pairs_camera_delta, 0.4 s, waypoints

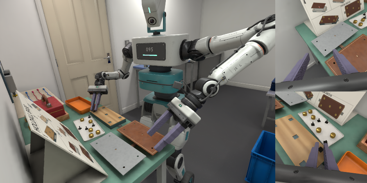R -281 113 965, -6 87 -49, -99 1 15, 16. L 61 173 541, -68 73 10, -21 -33 92, 76. Base. Camera 1281, -7 -94 -34

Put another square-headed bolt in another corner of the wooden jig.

R: position x=-2 y=-15 z=-8 rotation rx=+0.2 ry=+0.0 rz=-0.1 | L: position x=-1 y=+0 z=-1 rotation rx=+0.0 ry=-0.2 rz=+0.1 | base forward=+0 left=+0 turn_left=+0.0
